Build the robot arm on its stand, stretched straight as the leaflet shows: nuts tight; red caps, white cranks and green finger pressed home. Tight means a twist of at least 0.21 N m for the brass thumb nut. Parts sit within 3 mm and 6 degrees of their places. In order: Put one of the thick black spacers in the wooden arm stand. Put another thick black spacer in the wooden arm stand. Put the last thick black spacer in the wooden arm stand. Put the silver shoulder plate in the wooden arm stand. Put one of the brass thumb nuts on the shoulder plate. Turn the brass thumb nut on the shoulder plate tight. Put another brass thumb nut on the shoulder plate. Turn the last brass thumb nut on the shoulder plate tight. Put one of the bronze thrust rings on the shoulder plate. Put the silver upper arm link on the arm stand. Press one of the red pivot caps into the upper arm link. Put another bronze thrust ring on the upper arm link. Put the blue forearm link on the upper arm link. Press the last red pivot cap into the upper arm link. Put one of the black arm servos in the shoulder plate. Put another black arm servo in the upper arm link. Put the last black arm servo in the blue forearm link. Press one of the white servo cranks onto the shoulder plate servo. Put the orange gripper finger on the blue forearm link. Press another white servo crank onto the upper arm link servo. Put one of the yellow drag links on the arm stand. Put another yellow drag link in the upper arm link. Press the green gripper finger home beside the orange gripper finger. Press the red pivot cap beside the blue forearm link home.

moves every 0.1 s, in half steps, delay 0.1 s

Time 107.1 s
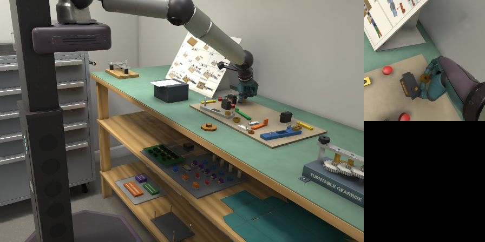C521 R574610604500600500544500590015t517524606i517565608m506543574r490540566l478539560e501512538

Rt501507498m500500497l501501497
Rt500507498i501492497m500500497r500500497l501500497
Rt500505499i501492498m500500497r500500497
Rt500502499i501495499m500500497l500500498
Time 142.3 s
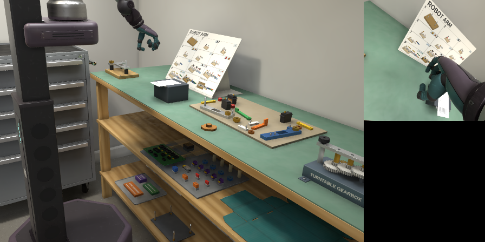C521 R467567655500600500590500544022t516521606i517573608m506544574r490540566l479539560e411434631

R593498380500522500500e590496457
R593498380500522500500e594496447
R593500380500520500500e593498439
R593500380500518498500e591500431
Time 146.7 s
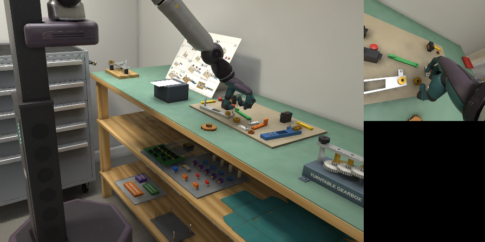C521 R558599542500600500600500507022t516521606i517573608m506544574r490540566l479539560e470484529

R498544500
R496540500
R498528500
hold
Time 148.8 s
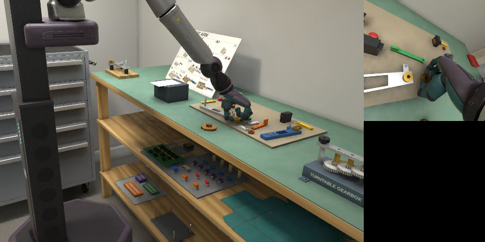C521 R558609542500600500600500507012t517527607i518565608m507544569r491540561l479540555e473492530

hold
R496490500t500507497m500500497r499501498l500501498
R496476500
R498448500
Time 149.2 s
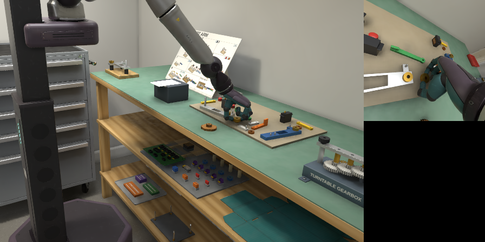C521 R558609542500600500600500507012t517527607i517565608m507544566r490540558l479540553e473492530

R498416500m500501498r500501499l500501499
R498388500
R496372500e461416478
R493364507500498500500r500501499e453414475
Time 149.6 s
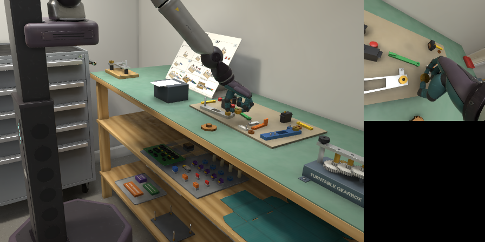C521 R558599542500600500600500507013t517527607i517565608m507545563r490541557l478541551e470483529

R488362514500494500500e448420472
R474372533500486500500e447426474
R456392558500476500500
R439424582500464502500
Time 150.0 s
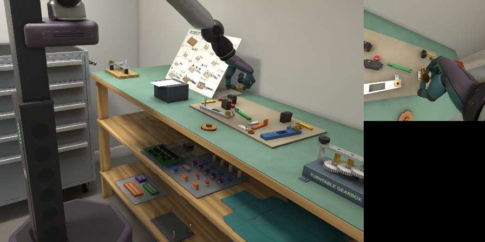C521 R557577544501600500599500510013t517527607i517565608m507545563r490542556l478541551e463469525

R429454599500458502500
R424476608500454502500
R422490610502452500500
R420496610502452500500e481508474
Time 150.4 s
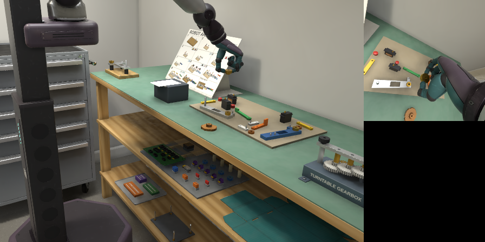C521 R547567558500600499595500531013t517527607i517565608m507545563r490542556l478541551e456462523

R420498610502452500500e487514477
R420498610500452500500e494516483
R420498610500452500500
R418498610500452500500
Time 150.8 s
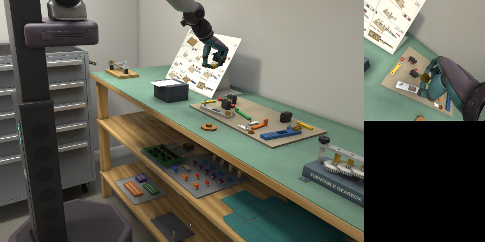C521 R535567576500600500584500555013t517527607i517565608m507545563r490542556l478541551e454462520

R418498610502452500500
R420498610502452500500
R420498610500452502500
R420498610500452502500e527530509
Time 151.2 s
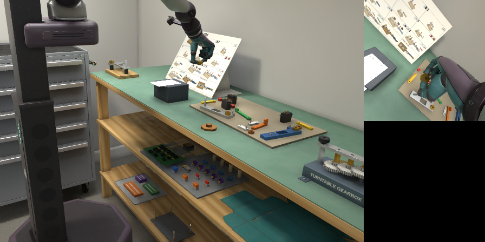C521 R522567593501600500566500575013t517527607i517565608m507545563r490542556l478541551e455464520

R420498610500452500500e532532514
R420498608500452500500e535534520
R420498608502452500500e540532530
R427498601502456500500e540528534
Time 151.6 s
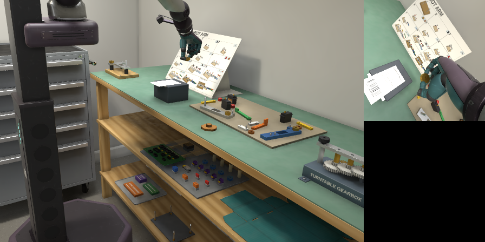C521 R510567611500600499543500590013t517527607i517565608m507545563r490542556l478541551e460469522

R436498586500462500500e538526534
R453498562500472500500e527518525
R472498534
hold
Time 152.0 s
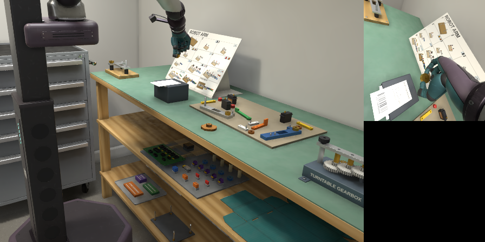C521 R499567626500600499522500598013t517527607i517565608m507545563r490542556l478541551e466472528

R495498505
hold
hold
hold
hold
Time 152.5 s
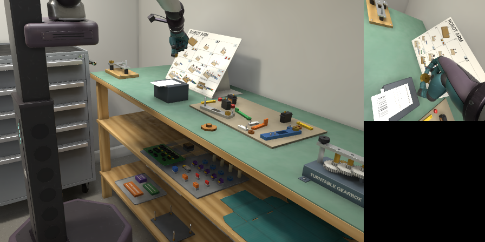C521 R498567628500600500519500598013t517527607i517565608m507545563r490542556l478541551e467473528

B500504500
B500516500
B499532500
B499545500
